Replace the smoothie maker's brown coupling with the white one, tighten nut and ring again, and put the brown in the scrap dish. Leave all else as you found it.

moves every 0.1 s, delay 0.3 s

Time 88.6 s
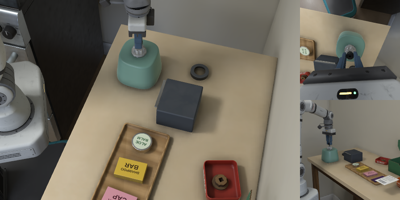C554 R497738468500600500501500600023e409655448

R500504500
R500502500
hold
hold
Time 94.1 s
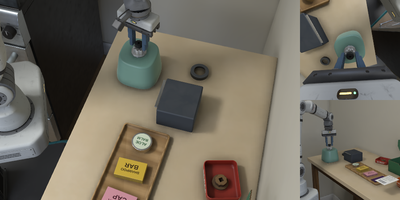C554 R497741469500600499405500531032e410655448

R500499500500439500500
R500499500500440500500
R500499500500440500500
R500500499500440500500
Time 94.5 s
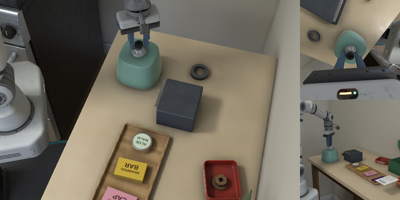C554 R497741469500600500414500450032e410655448

R500500499500439500500
R500500500500439500500
R500499501500440500500
R500499500500440500500
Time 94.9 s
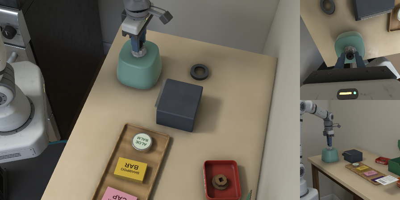C554 R497741468500600500479500402032e410655448

R500500500500440500500
R500500500500440500500
R500500500500440500500
R500500500500439500500
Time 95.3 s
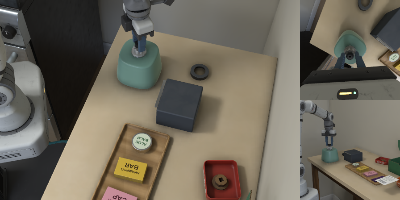C554 R497740468500600500559500419032e410655448

R499500500500439499500
R499500500500440499500
R499499500500440500500
R501499500500440500500
